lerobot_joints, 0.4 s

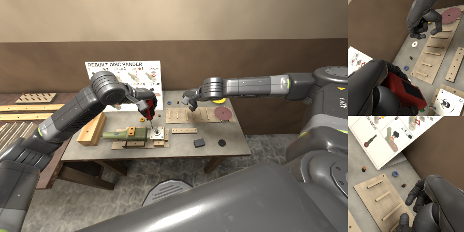R joints 85 62 -102 123 44 -57 66, 437 -222 152, 0 0 -100, 98 17 0, 7, tips 17 31 106, 18 63 108, 6 43 74, -10 40 66, -22 39 59. L joints 61 24 -61 112 54 -80 24, 420 -21 220, 0 0 -100, -63 78 -1, 36, tips 15 -21 124, 21 -72 126, 4 -71 125, -12 -70 120, -28 -67 109. Torso joints 358. Base. Head -17 53. Camera 64 -23 641, 56 -18 -81, -30 -95 0
{"right_j1.pos": 84.9, "right_j2.pos": 62.2, "right_j3.pos": -102.1, "right_j4.pos": 122.5, "right_j5.pos": 44.2, "right_j6.pos": -57.4, "right_j7.pos": 65.7, "right_grip.pos": 7, "right_thumb_x.pos": 17.2, "right_thumb_y.pos": 31.3, "right_thumb_z.pos": 106.5, "right_index_x.pos": 18.0, "right_index_y.pos": 62.9, "right_index_z.pos": 108.0, "right_middle_x.pos": 6.0, "right_middle_y.pos": 43.0, "right_middle_z.pos": 74.0, "right_ring_x.pos": -9.9, "right_ring_y.pos": 40.2, "right_ring_z.pos": 66.1, "right_little_x.pos": -21.6, "right_little_y.pos": 38.9, "right_little_z.pos": 59.3, "left_j1.pos": 61.2, "left_j2.pos": 23.9, "left_j3.pos": -60.8, "left_j4.pos": 112.4, "left_j5.pos": 53.9, "left_j6.pos": -79.9, "left_j7.pos": 24.4, "left_grip.pos": 37, "left_thumb_x.pos": 15.4, "left_thumb_y.pos": -20.8, "left_thumb_z.pos": 124.1, "left_index_x.pos": 20.8, "left_index_y.pos": -71.7, "left_index_z.pos": 125.7, "left_middle_x.pos": 4.3, "left_middle_y.pos": -71.4, "left_middle_z.pos": 125.4, "left_ring_x.pos": -12.1, "left_ring_y.pos": -69.6, "left_ring_z.pos": 120.3, "left_little_x.pos": -27.7, "left_little_y.pos": -67.2, "left_little_z.pos": 109.0, "t1.pos": 357.8, "forward.pos": 0.0, "left.pos": 0.0, "turn_left.pos": 0.0, "pan.pos": -17.4, "tilt.pos": 53.5}

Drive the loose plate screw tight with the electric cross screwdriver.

{"right_j1.pos": 84.9, "right_j2.pos": 62.2, "right_j3.pos": -102.1, "right_j4.pos": 122.5, "right_j5.pos": 44.2, "right_j6.pos": -57.4, "right_j7.pos": 65.7, "right_grip.pos": 7, "right_thumb_x.pos": 17.2, "right_thumb_y.pos": 31.3, "right_thumb_z.pos": 106.5, "right_index_x.pos": 17.8, "right_index_y.pos": 62.1, "right_index_z.pos": 107.9, "right_middle_x.pos": 6.0, "right_middle_y.pos": 43.0, "right_middle_z.pos": 74.2, "right_ring_x.pos": -9.9, "right_ring_y.pos": 40.3, "right_ring_z.pos": 66.3, "right_little_x.pos": -21.4, "right_little_y.pos": 38.8, "right_little_z.pos": 59.2, "left_j1.pos": 61.5, "left_j2.pos": 23.9, "left_j3.pos": -60.6, "left_j4.pos": 112.1, "left_j5.pos": 54.6, "left_j6.pos": -80.1, "left_j7.pos": 24.1, "left_grip.pos": 21, "left_thumb_x.pos": 15.6, "left_thumb_y.pos": -56.8, "left_thumb_z.pos": 111.1, "left_index_x.pos": 20.4, "left_index_y.pos": -52.6, "left_index_z.pos": 120.6, "left_middle_x.pos": 4.4, "left_middle_y.pos": -61.5, "left_middle_z.pos": 122.4, "left_ring_x.pos": -11.2, "left_ring_y.pos": -62.6, "left_ring_z.pos": 118.4, "left_little_x.pos": -27.6, "left_little_y.pos": -67.2, "left_little_z.pos": 109.0, "t1.pos": 357.7, "forward.pos": 0.0, "left.pos": 0.1, "turn_left.pos": 0.0, "pan.pos": -17.3, "tilt.pos": 53.4}
